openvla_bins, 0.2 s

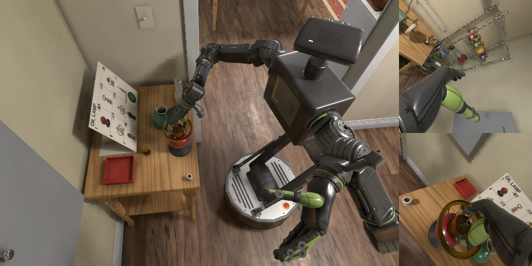R -104 -21 1241, 2 54 84, -91 35 -21, 52, tips 16 14 124, 24 81 125, 6 81 125, -10 43 56, -22 42 51. L 146 173 501, -98 16 -12, -18 -97 18, 96, tips 15 12 123, 21 -106 124, 4 -106 125, -13 -107 122, -28 -104 102. Base. Camera 1195, -2 -55 -84

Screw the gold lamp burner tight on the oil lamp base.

128 128 128 130 169 192 99 128 128 128 128 128 128 128 128 128 128 128 128 128 128 128 128 128 128 128 128 128 255 128 128 128 128 128 128 128 128 128 128 128 128 128 128 128 128 128 128
